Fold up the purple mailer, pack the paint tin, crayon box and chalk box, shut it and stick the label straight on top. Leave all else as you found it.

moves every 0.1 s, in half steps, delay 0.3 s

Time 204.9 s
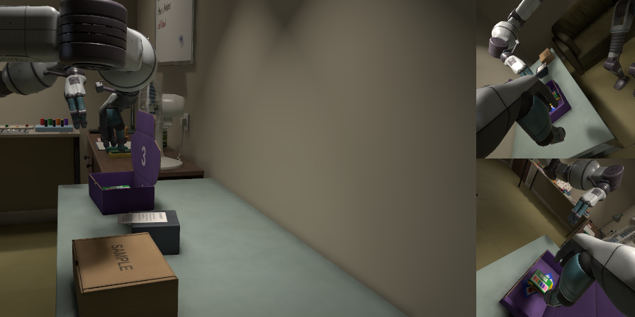C510 R405548580508599508433499574070t522513653i530603655m506603655e432482447 L357543641512599505459500591050t521477653i529407655m506407654e239524663

R502496494500496500500
hold
R500500500
hold
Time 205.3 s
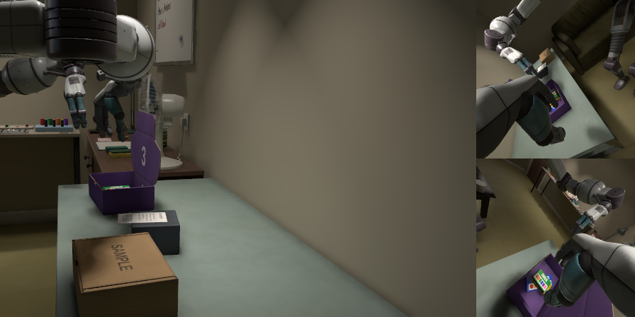C510 R406543574509599511427500568070t522513653i530603655m506603655e430481442 L357543641512599505459500591050t521477653i529407655m506407654e239524663

hold
hold
R501500498
hold
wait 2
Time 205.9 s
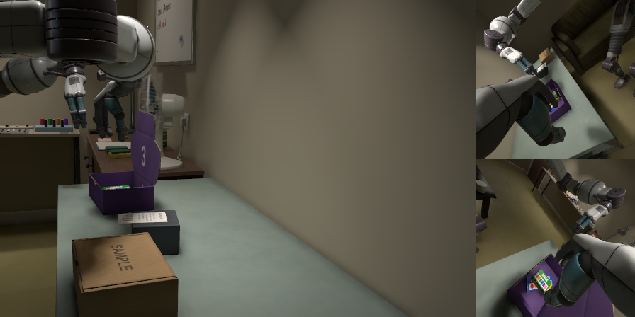C510 R406543574509599510427500568070t522513653i530603655m506603655e430481442 L357543641512599505459500591050t521477653i529407655m506407654e239524663

B497500495
B488502482
B476504464
B467506448
B462507440
